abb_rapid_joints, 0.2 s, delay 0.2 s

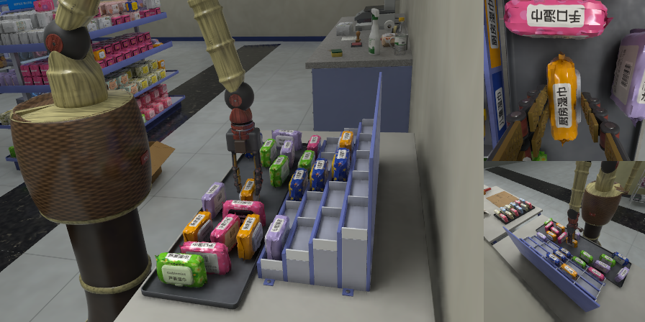R joints 5 35 37 92 0 15 88, 537 -44 80, 0 0 -100, -100 5 0, 44. Torso joints 406. Base. Camera 779 -1194 678, -20 89 -40, 98 17 -10
MoveAbsJ [5.0,34.9,37.5,92.3,-0.3,14.8,88.0], vmax, fine, tool0;
g_MoveTo 43.8;
Set_torso [405.9];
Set_base [0.0,0.0,0.0];

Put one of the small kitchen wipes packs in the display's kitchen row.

MoveAbsJ [5.0,33.6,37.2,93.2,-0.3,15.6,88.1], vmax, fine, tool0;
g_MoveTo 41.0;
Set_base [-0.1,0.0,0.0];
